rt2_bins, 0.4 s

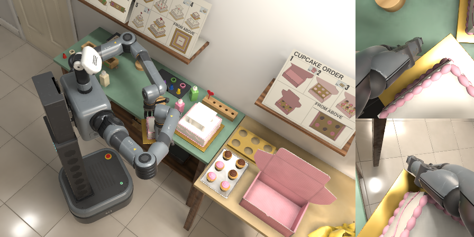R 356 -249 112, 19 43 -88, -36 -81 -47, 0, tips 67 95 79, 27 81 104, 6 85 111, -16 79 106. L 341 -161 121, -26 -60 -76, -31 -70 65, 0, tips 67 -95 79, 27 -81 105, 6 -85 111, -16 -79 106. Base. Camera -177 -1054 1632, 36 46 -81, 87 -49 10

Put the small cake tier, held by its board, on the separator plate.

0 128 128 128 128 128 128 255 128 128 128 128 128 128 128 128 128 128 128 128 128 128 128 128 128 128 255 128 128 128 128 128 128 128 128 128 128 128 128 128 128 124
